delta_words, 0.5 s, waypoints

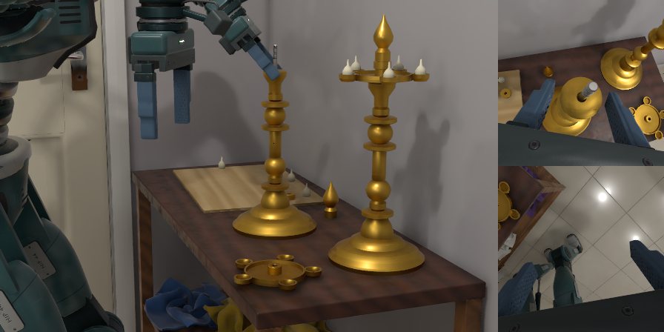R -110 179 1068, 1 100 0, -27 1 -96, 110. L 48 165 1570, 64 77 -8, -11 -1 -99, 60. Base. Camera 1199, 0 22 98, 100 0 0

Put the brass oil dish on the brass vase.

L left 21 up 22 cw 1 B500500500
